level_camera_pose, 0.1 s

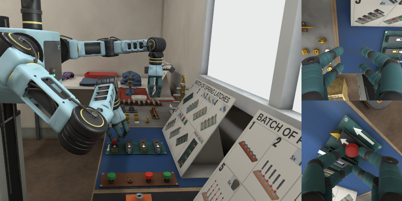R -111 369 879, 17 97 17, -71 0 70, 18, tips 19 -17 130, 19 17 131, -19 6 127, -19 -6 127. L 26 229 1093, 0 100 -1, 10 -1 -99, 30, tips 19 23 131, 19 -23 131, -19 -23 131, -19 23 131. Base. Camera 419, 1 24 97, 100 -4 0
R472592470517597517429500570018t500500500i500500500m500500500r500500500 L506557523500600499510499401030t500500500i500500500m500500500r500500500 B500500500

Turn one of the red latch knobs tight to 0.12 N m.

R472592470517597517429500570003t500515494i498477490m500490495r500510494 Lt500501500
